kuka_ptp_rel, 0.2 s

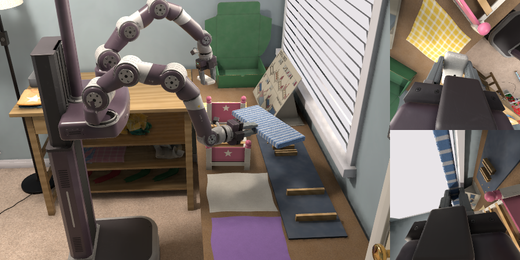R joints 11 53 32 76 -40 -68 103, 663 -171 978, 90 43 -13, -12 -4 -99, 22. L joints 14 40 8 87 -2 39 -76, 529 313 989, 9 5 -99, -89 -45 -10, 52. Torso joints 755. Base. Camera 316 -1703 1876, 6 86 -50, 100 -8 -2

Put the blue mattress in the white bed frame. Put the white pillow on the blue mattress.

R: PTP_REL {A1 -5.58, A2 -4.25, A3 3.87, A4 5.33, A5 11.26, A6 -2.36, A7 -5.13}
R: GRIP(12.2)
L: GRIP(43.0)
